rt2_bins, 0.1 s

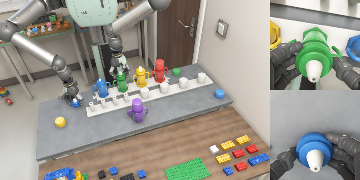R 438 -169 20, 0 0 -100, -44 -90 0, 50, tips 0 -35 144, 23 25 146, 0 33 147, -23 24 146. L 342 124 129, -1 0 -100, 33 -94 0, 52, tips 0 34 145, 23 -27 146, 0 -36 147, -23 -28 146. Base. Camera 1355 237 933, -73 -2 -68, 4 100 -7

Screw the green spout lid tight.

0 128 128 128 128 128 128 183 128 128 128 128 128 128 128 128 128 128 128 128 128 128 128 128 128 83 180 128 128 128 128 128 128 128 128 128 128 128 128 128 128 128
